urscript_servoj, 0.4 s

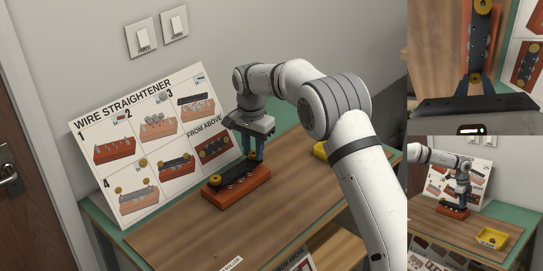R joints 44 48 67 0 66 58, 548 -464 87, 0 0 -100, 98 -19 0, 29. Torso joints 436. Camera 147 405 825, 44 -69 -57, -88 -47 -10
servoj([0.7599, 0.8291, 1.1656, -0.0026, 1.1462, 1.0055])
rq_move(188)
set_torso([0.436])

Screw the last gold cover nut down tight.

servoj([0.7638, 0.8290, 1.1666, 0.0054, 1.1431, 1.8804])
rq_move(211)
